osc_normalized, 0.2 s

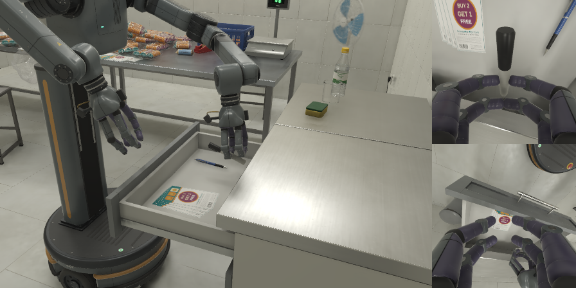R 428 -365 196, 39 18 -91, -40 91 1, 30, tips 22 -24 176, 22 25 176, -22 24 176, -22 -24 176. L 694 -157 101, 22 -13 -97, -14 98 -17, 12, tips 22 15 156, 22 -16 156, -22 -8 152, -22 8 153. Camera 1003 -1184 670, -32 84 -44, 93 36 3

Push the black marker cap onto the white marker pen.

[-0.166, -0.183, -0.097, -0.030, 0.120, -0.102, 0.60, 0.000, 0.000, 0.000, 0.000, 0.000, 0.000, 0.000, 0.000, 0.000, 0.000, 0.000, 0.000, 0.033, -0.003, -0.029, 0.085, -0.175, -0.098, 1.00, 0.002, 0.006, 0.000, 0.000, 0.000, 0.000, 0.000, 0.000, 0.000, 0.000, 0.000, 0.000]
